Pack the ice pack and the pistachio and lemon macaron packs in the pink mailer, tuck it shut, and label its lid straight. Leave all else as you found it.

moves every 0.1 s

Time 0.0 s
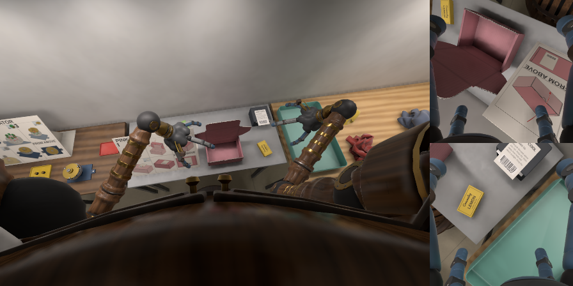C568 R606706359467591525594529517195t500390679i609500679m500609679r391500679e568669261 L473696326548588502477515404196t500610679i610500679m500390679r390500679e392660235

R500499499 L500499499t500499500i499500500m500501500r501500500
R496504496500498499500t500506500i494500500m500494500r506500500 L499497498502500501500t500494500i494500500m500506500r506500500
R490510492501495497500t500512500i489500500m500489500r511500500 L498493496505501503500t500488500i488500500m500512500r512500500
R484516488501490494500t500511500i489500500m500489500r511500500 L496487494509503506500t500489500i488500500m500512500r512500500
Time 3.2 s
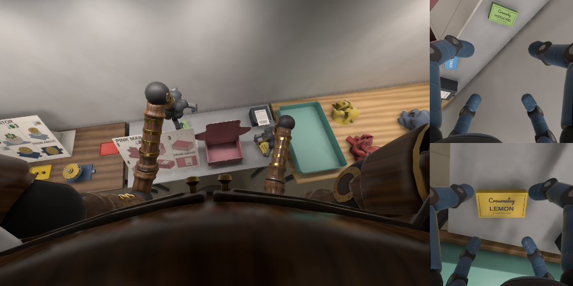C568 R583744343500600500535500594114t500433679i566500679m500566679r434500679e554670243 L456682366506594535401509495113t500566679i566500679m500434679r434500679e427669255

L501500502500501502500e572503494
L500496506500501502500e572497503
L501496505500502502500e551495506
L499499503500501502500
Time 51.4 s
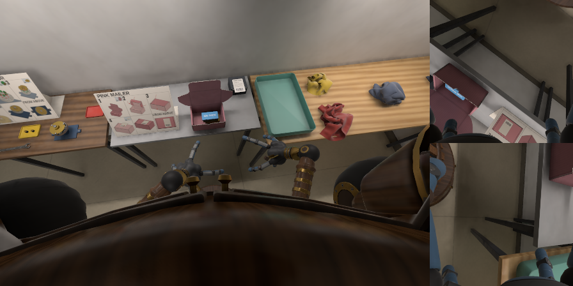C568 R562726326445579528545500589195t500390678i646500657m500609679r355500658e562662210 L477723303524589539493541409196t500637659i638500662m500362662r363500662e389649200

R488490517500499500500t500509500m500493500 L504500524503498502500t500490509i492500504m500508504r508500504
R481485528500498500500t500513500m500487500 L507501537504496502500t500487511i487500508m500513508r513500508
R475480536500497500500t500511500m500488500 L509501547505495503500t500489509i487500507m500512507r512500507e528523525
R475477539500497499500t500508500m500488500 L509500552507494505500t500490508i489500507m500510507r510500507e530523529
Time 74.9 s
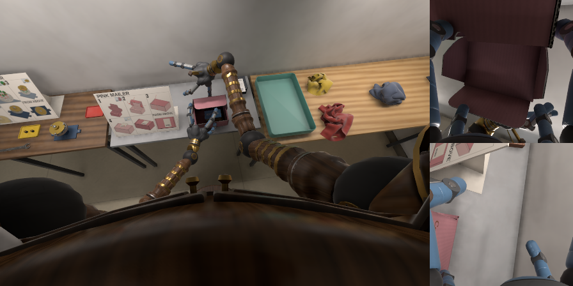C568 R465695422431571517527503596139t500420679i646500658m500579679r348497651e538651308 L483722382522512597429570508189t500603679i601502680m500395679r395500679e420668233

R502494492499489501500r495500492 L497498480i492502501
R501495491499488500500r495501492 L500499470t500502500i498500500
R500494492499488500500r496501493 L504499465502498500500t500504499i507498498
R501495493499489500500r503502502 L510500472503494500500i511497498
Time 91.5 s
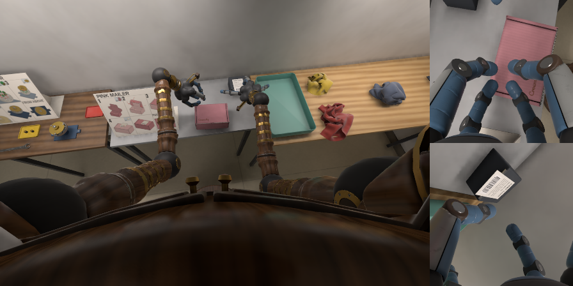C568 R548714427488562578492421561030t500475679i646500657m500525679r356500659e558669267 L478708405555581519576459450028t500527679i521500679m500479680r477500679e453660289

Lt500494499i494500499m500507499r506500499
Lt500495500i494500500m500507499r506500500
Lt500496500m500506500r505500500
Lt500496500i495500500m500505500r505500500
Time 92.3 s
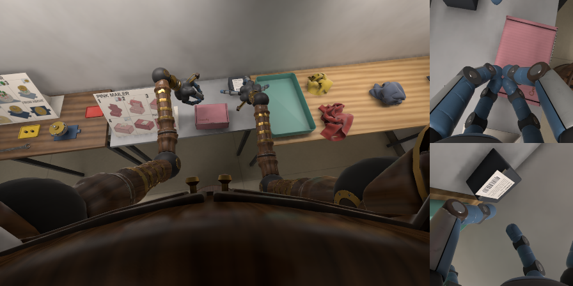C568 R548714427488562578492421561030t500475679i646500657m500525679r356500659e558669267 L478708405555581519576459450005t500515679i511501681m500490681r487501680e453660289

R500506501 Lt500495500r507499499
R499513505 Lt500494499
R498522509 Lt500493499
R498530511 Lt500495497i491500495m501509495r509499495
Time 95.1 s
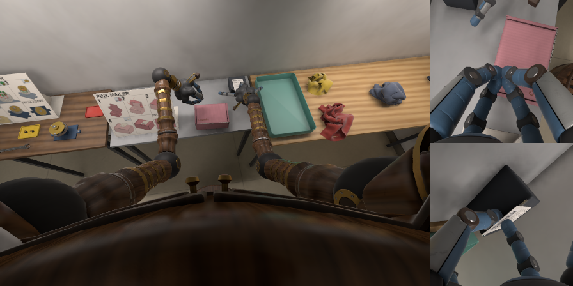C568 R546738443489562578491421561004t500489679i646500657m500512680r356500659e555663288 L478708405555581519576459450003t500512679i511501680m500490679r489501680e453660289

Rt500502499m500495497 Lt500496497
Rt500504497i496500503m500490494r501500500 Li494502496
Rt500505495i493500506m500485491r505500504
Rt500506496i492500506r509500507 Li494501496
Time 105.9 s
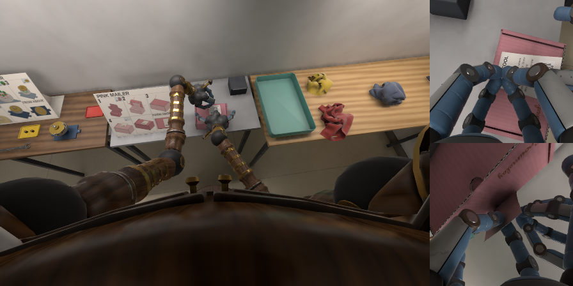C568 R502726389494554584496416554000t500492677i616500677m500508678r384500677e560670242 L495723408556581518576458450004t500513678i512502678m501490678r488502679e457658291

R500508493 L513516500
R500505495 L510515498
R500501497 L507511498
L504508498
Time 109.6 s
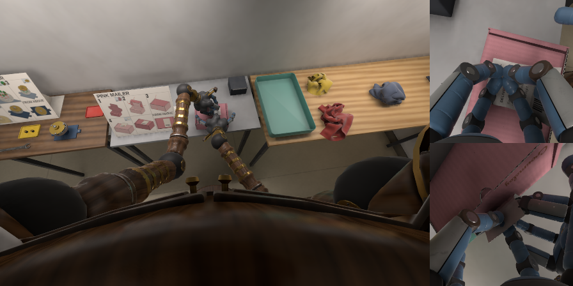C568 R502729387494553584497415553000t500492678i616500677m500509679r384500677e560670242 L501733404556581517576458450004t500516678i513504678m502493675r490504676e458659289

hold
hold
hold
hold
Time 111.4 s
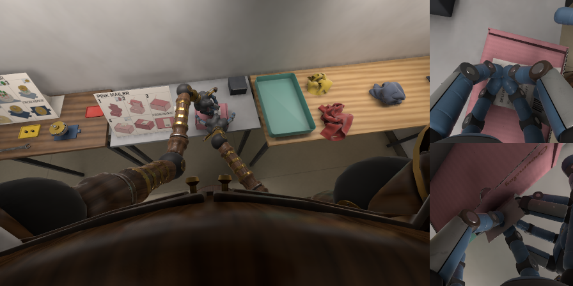C568 R502729387494553584497415553000t500492678i616500677m500509679r384500677e560670242 L501733404556581517576458450004t500516678i513504678m502492675r490504676e458659289

hold
hold
hold
hold
Lr499492501
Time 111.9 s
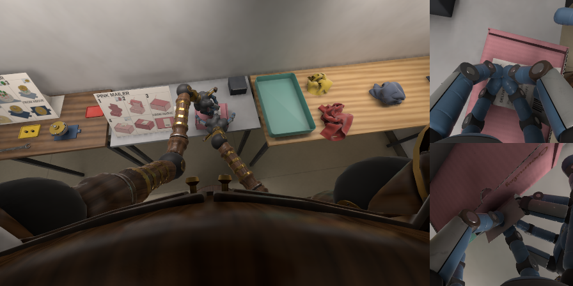C568 R502729387494553584497415553000t500492678i616500677m500509679r384500677e560670242 L501733404556581518576458450004t500516678i513504678m502492675r490504676e458659289

hold
Lm500498501
Rt500505497m501495497 L500508498
Rt500501500m500499500 L500509498
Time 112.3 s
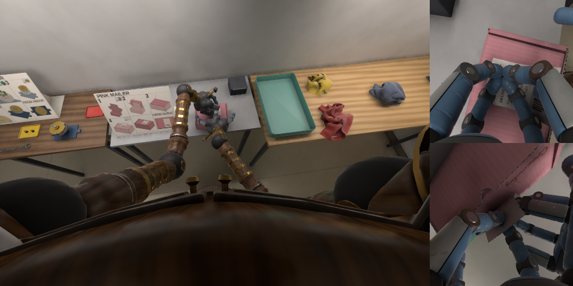C568 R502729387494553584497415553000t500492678i616500677m500509679r384500677e560670242 L501733404556581518576458450004t500516678i513504678m503492675r491503676e457659289

Rt500499500m500501500 L500510498m499498501
R500500499t500498500m500502500
Rt500498499m500502499
Rt500498499m500503500
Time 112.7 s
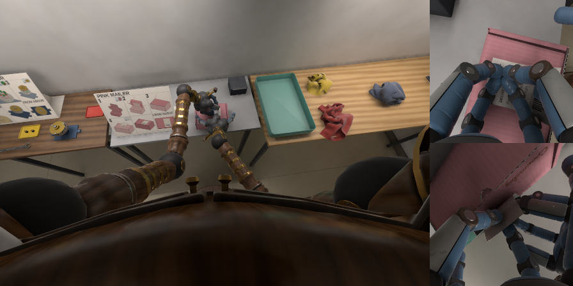C568 R502729388494553585497415553003t500488678i616500677m500511678r384500677e560670242 L501733404556581518576458450004t500516678i513505678m503492675r491504675e457659289

Rt500494499i510500495m500507500r490500495 Li497500498
Rt500493500i517500491r483500491 Lt500497499
Rt500493500i517500490r483500490
R500500500t500495501i516500489r484500489
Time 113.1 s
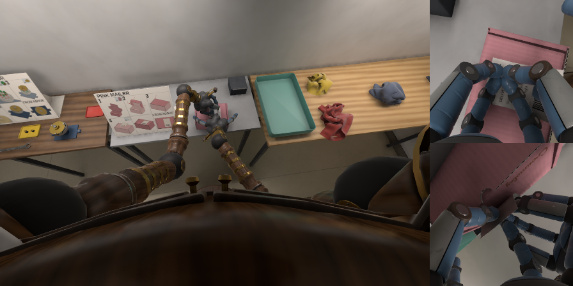C568 R502729388494553585497415553017t500480678i632500668m500517679r368500668e560670242 L501733405556581518576458450004t500516678i513505678m503492675r492504675e457659289

Ri513500490r486500489
Rr489500491
Rt500500501i506500496
Ri503500498r496500497
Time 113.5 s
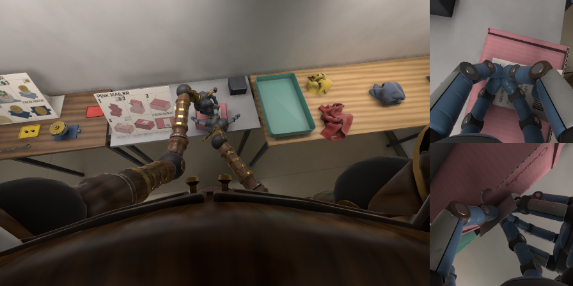C568 R502729388494553584497415553019t500479679i644500659m500517679r356500658e560670242 L501733405556581518576458450004t500516678i513505678m503492675r492504675e457659289

Rt500501500i503500498
Rt500501500
Rt500502500
hold
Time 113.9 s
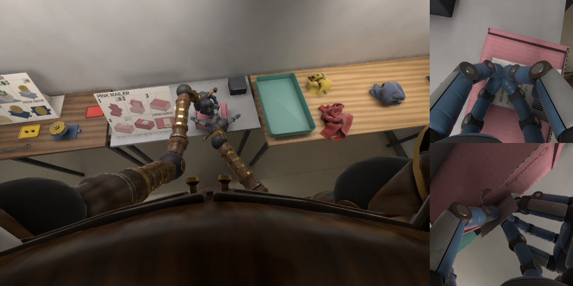C568 R502729388494553584497415553017t500480679i646500657m500517679r354500657e560670242 L501733405556581518576458450004t500516678i513505678m503492675r492503675e457659289

Rt500502500 Li497500499m498497502
hold
hold
Li497500498r498491501
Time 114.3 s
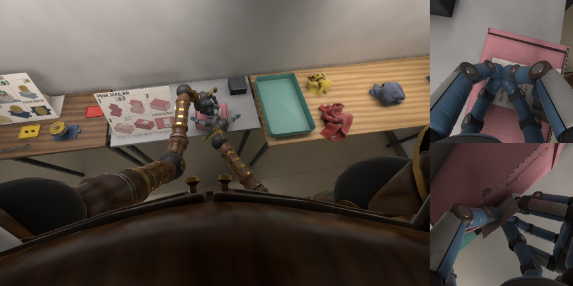C568 R502729388494553584497415553015t500482679i646500658m500517679r354500657e560670242 L501733405556581518576458450004t500516678i513505679m503492675r492503675e457659289

hold
R500498497
R500497494
R500498494498500500500
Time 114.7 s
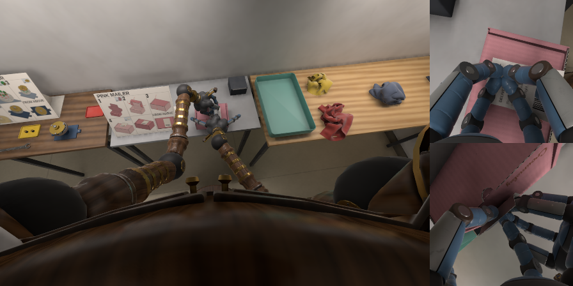C568 R502729386494554584497416553018t500479681i646500658m500517679r354500657e561670241 L501733404556581518576458450004t500516678i513505678m503492675r492504675e457659289

R501498496496500499500t500502498
R501498496493500499500
R500498496491500499500t500504497
R500498495490500499500t500505497
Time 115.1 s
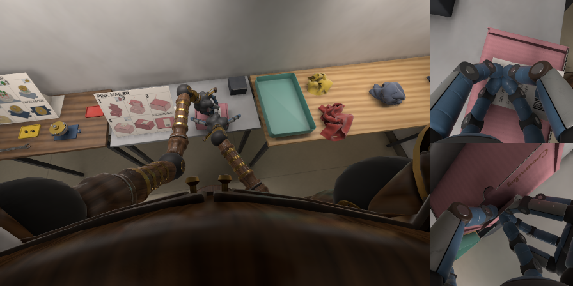C568 R502729386495562578496421562019t500479680i646500658m500517679r354500657e560670242 L501733404556581518576458450004t500516678i513505678m503493674r491504675e457659289

R500498494490500500500t500505496
R500499494490500499500t500506496
R500498494490500499500 Lt500497499
R500498494491500500500 Lm499496502
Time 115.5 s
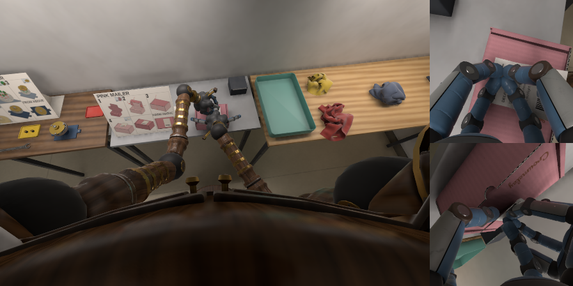C568 R502729384495572569495431572016t500482678i646500658m500517679r354500657e559670246 L501733404556581518576458450004t500516678i514505678m504493674r492503674e457659288

R500499493493500500500
R500499494496500499500
Rt500502499 Lm498496502
hold
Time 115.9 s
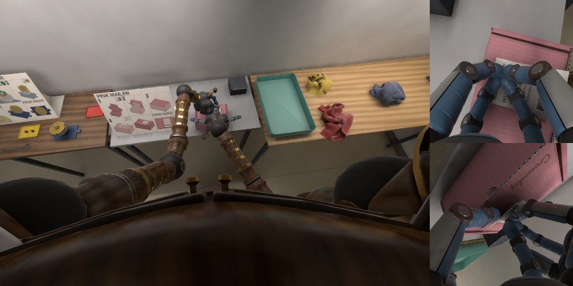C568 R502729384496575566495434575014t500484678i646500658m500517679r354500657e558670248 L501734404556581518576458450004t500516679i514505678m505492674r493503674e457659288

Rt500501500
Lm498496503
Rt500499500
Rt500499500
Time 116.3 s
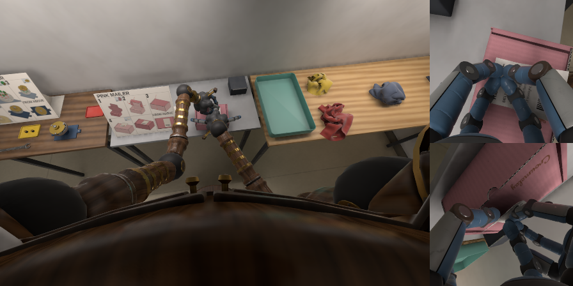C568 R502729383496575566495434575014t500483678i646500658m500517679r354500657e558670248 L501734404556581518576458450004t500516679i514505678m505492674r493503674e457659289

hold
Lm499495503
Rt500499500
hold
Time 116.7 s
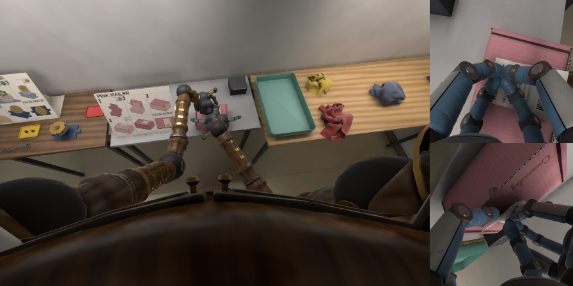C568 R502729383496575566495434575016t500482678i646500658m500517679r354500657e558670248 L501734404556581518576458450004t500516679i514505678m505492674r493503674e457659289

hold
hold
L501508499
R500499500
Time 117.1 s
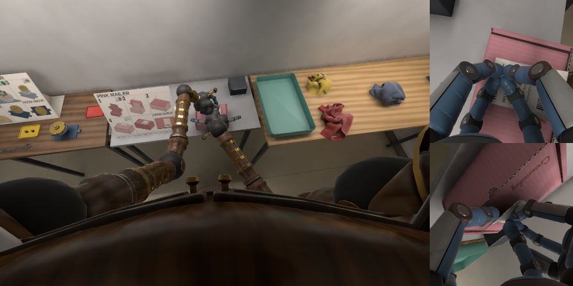C568 R502729383496575566495434575016t500482678i646500658m500517679r354500657e558670248 L501734404556581518576458450005t500516679i514505678m505492674r493503674e457659289

hold
hold
hold
hold
hold
hold
hold
hold
hold
hold
hold
hold
Lm499496503
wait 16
Lm500496503
hold
hold
hold
hold
hold
hold
hold
hold
hold
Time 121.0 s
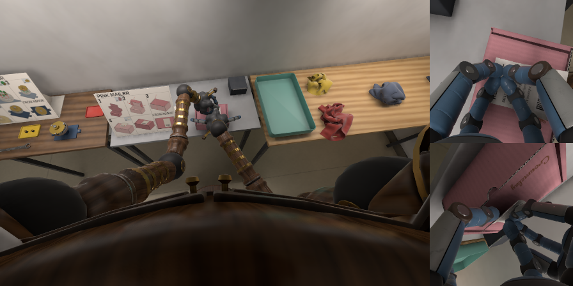C568 R502729383496575566495434575016t500482678i646500658m500517679r354500657e558670248 L501734404556581518576458450004t500516679i514505678m505492674r493503674e457659289

hold
hold
hold
hold
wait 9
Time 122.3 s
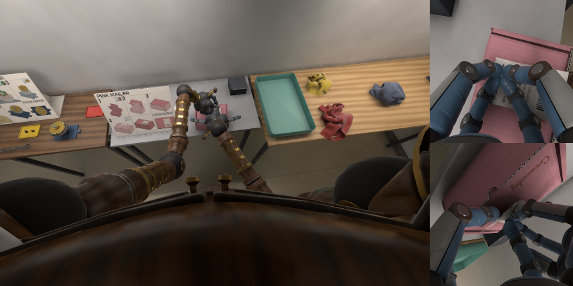C568 R502729383496575566495434575016t500482678i646500658m500517679r354500657e558670248 L501734404556581518576458450004t500516679i514505678m506492674r493502674e457659289

hold
hold
hold
hold
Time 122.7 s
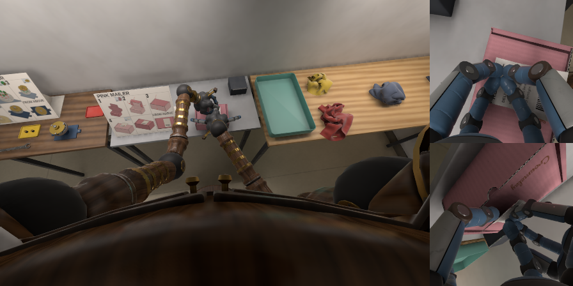C568 R502729383496575566495434575016t500482678i646500658m500517679r354500657e558670248 L501734404556581518576458450004t500516679i514505678m506492674r493502674e457659289

hold
hold
hold
hold
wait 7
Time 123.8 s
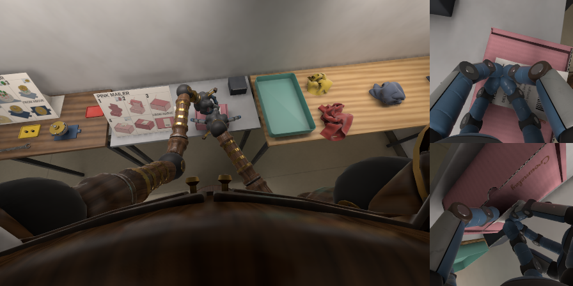C568 R502729383496575566495434575016t500482678i646500658m500517679r354500657e558670248 L501734404556581518576458450004t500516679i514505678m506492674r494502674e457659289

hold
R500500499498500500500 L501509499
R500500499496500500500 L501510499
R500500499495500500500 Li497500499
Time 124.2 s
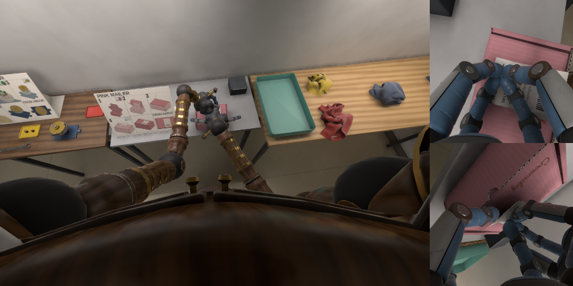C568 R502729383496578563495437578016t500482678i646500658m500517679r354500657e558670249 L501734405556581518576458450004t500516679i514505678m506492674r494503673e457659289

R500500498494500500500
R500500498494500500500 Lm499496503
R500500498494500499500 Li496500498r496491503
R500500497494500499500 Lt500497499
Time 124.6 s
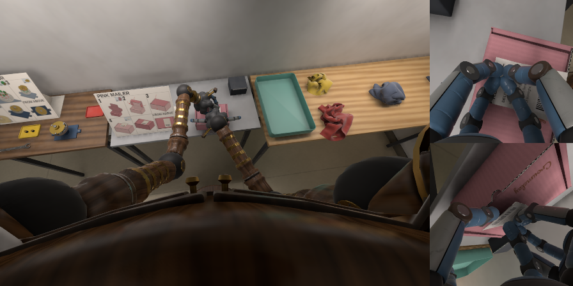C568 R502729382497583556495444583016t500482678i646500658m500517679r354500657e557670252 L501734405556581518576458450004t500516679i514506679m506492674r494503673e457659289

R501500497495500500500
R501500498496500500500
Lr496491503
hold
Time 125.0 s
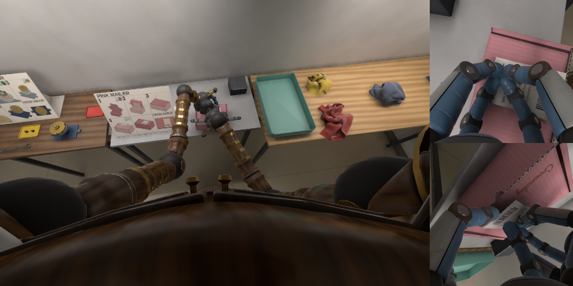C568 R502729381497585552494448585016t500482678i646500658m500517679r354500657e556670254 L501734405556581518576458450004t500516679i514506679m506493673r494503673e458659289

Lm499496503
hold
hold
hold
R500500501
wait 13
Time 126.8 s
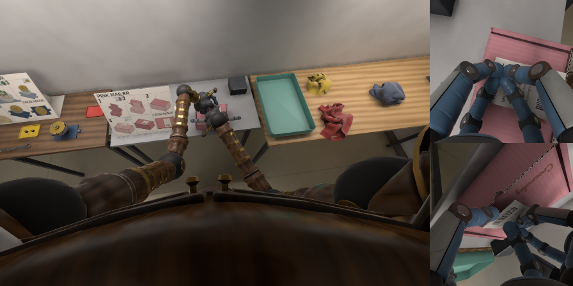C568 R502729381497585552494448585016t500482678i646500658m500517679r354500657e556670255 L501734404556581518576458450004t500516679i514506679m507493673r494503673e458659289

hold
hold
hold
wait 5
R501499494 L501507499
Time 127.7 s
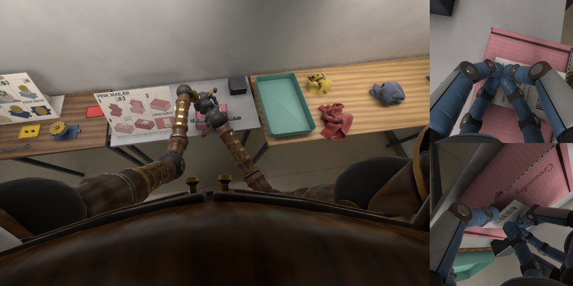C568 R502729381497585552495448585016t500482678i646500658m500517679r354500657e556670255 L501734404556581518576458450004t500516679i514506679m507493674r494503673e458659289

R501497487 L501504499
R502496481 L501502499
R502495476 L501501498
R501494478 L500501495
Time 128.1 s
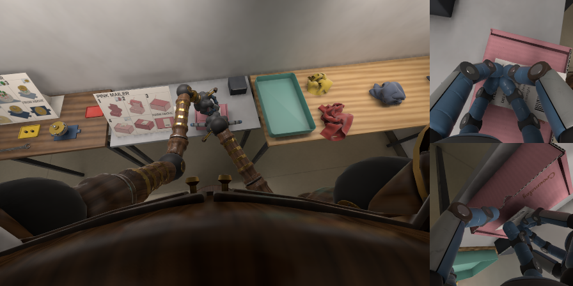C568 R503727372496586552495448585016t500482678i646500658m500517679r354500657e558670247 L501733403556581518576458450006t500516679i514505678m507490675r493500674e457660288

R503494481501500500500 L500502491500501500500
R510493478502499500500 L500502486t500498499
R519490474503498500500 L500503482
R531488478505497501500 L501503480
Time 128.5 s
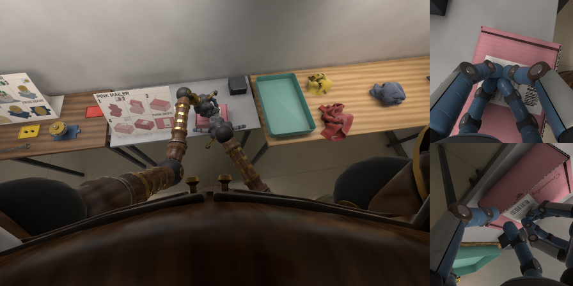C568 R509723362495584555493445583016t500482678i646500658m500517679r354500657e563669235 L501733398556581518576458450007t500515679i513505678m508488676r494497674e456662283

R540489485507496501500 L501503479
R544490489508496501500 L502503478r496497502
R544489490508496501500 L502503478m497501500
R543489490508496501500 L501504479
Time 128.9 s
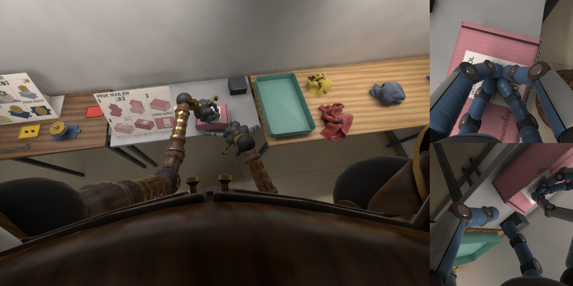C568 R528718357489577563489436576016t500482678i646500658m500517679r354500657e571665217 L502733390556581518576459450008t500515679i513505678m508488677r494496674e453665275

R541490490507496501500 L501503480
R533492491506497500500e519489478 L501503482
R522495494504498500500 L500503485
R510498497 L500504491
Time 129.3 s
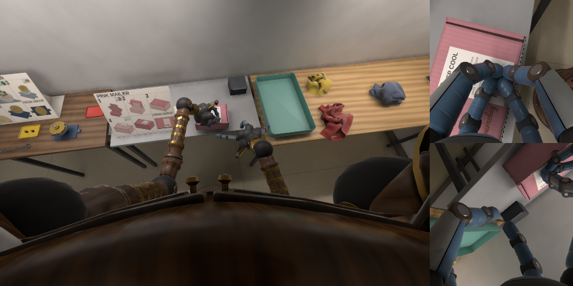C568 R540715355486572568486431571016t500482678i646500658m500517679r354500657e578660207 L502734384556581518576459449007t500515679i513505678m509488676r494496674e449667268

hold
L499495499
L499486500
L500487501r499498501
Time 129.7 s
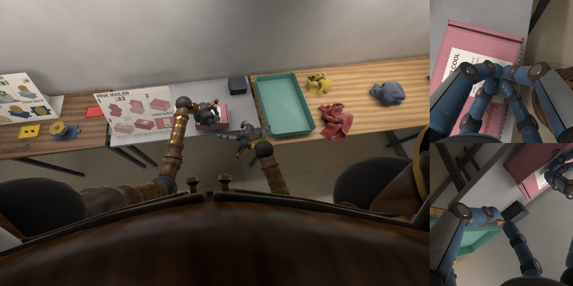C568 R541715355486572568486431571016t500482678i646500658m500517679r354500657e579660206 L502730383556581518576458450008t500515679i513505678m506488677r490494676e449667267

R500499498
L500498499
Lm498502499
hold
hold
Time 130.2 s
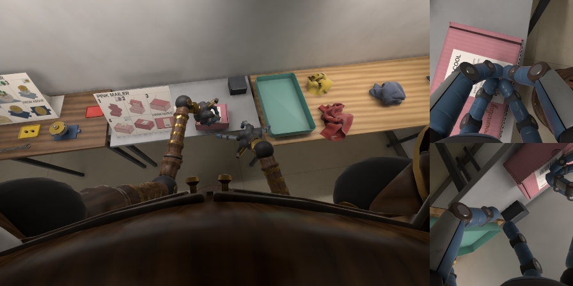C568 R541715354486572568486431571016t500482678i646500658m500517679r354500657e579659206 L502730383556581517576458450008t500515679i513505678m506488677r490494677e449667268

R499499499
R498499498 Lr502499499
hold
Lm498502499
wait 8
Lm498503499
Rt500496500m500505500 L498498498t500500499i497502499m499502500r501497500
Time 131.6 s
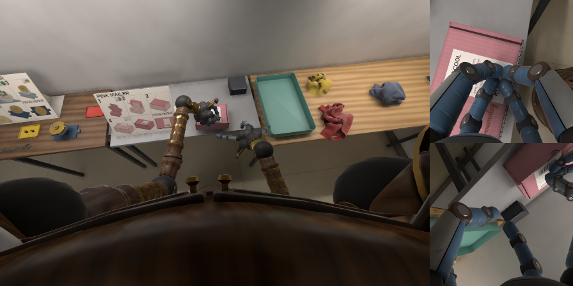C568 R540715354486572568486431571016t500482678i646500658m500517679r354500657e579659206 L502730383556581517576458450008t500515679i513505678m506488677r490494677e449667268

Rt500491500m500510500 L493495495501498501500t500511501i509502501m499490502r489497502
Rt500486500m500515500 L487490490503497501500t500524502i529502503m499471503r471497503
Rt500483501m500518501 L478483484504496501500t500537501i538502501m499462501r457497503
Rt500483501m500519501 L471478479505494502500t500528499i532498500m497468500r467503500
